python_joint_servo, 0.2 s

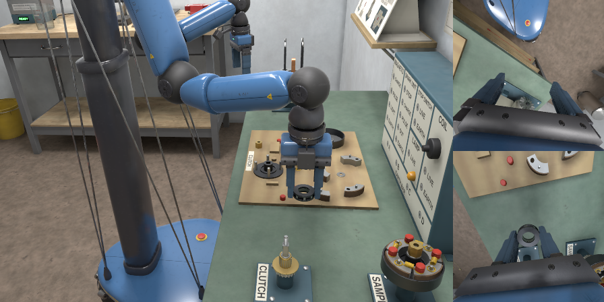R joints 27 13 91 0 -104 62, 469 -415 114, 0 1 -100, 100 1 0, 43. L joints 21 -25 136 0 -112 5, 259 284 154, 0 0 -100, -44 90 0, 94. Torso joints 776. Base. Camera 438 -1113 593, -15 86 -48, 99 15 -5
right.servo_j([0.477, 0.233, 1.585, 0.009, -1.817, 1.087])
right.gripper.move(0.043)
left.servo_j([0.363, -0.432, 2.380, -0.002, -1.947, 0.094])
left.gripper.move(0.094)
torso.move(0.776)
base.move(0.000, 0.000, 0.000)

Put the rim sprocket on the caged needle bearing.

right.servo_j([0.580, 0.286, 1.586, 0.003, -1.872, 0.984])
right.gripper.move(0.033)
left.servo_j([0.362, -0.432, 2.380, -0.003, -1.947, 0.095])
